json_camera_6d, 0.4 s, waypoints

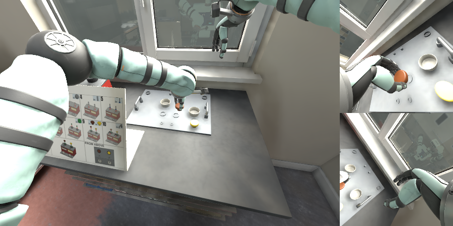R 168 -214 454, 4 73 68, -4 -68 73, 52, tips 13 7 105, 20 71 106, 5 71 105. L 43 -36 596, 6 73 68, 21 66 -72, 30, tips 13 -17 104, 20 -60 105, 5 -59 105. Base. Head 13 31. Camera 484, -5 -73 -68
{"right": {"position": [0.168, -0.214, 0.454], "rotation": [-0.998, 0.056, 0.000, -0.038, -0.683, 0.730], "gripper": 0.052, "thumb": [0.013, 0.007, 0.105], "index": [0.020, 0.071, 0.106], "middle": [0.005, 0.071, 0.105]}, "left": {"position": [0.043, -0.036, 0.596], "rotation": [0.976, -0.184, 0.115, 0.209, 0.661, -0.721], "gripper": 0.030, "thumb": [0.013, -0.017, 0.104], "index": [0.020, -0.060, 0.105], "middle": [0.005, -0.059, 0.105]}, "base": [0.000, 0.000, 0.000], "head": [0.228, 0.549]}

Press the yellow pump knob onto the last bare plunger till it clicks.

{"right": {"position": [0.168, -0.212, 0.456], "rotation": [-0.998, 0.056, 0.001, -0.038, -0.683, 0.730], "gripper": 0.052, "thumb": [0.013, 0.007, 0.105], "index": [0.020, 0.072, 0.106], "middle": [0.005, 0.072, 0.105]}, "left": {"position": [0.036, -0.126, 0.558], "rotation": [0.984, -0.154, 0.085, 0.167, 0.666, -0.727], "gripper": 0.015, "thumb": [0.018, -0.057, 0.085], "index": [0.017, -0.038, 0.098], "middle": [0.004, -0.040, 0.097]}, "base": [0.000, 0.000, 0.000], "head": [0.228, 0.549]}
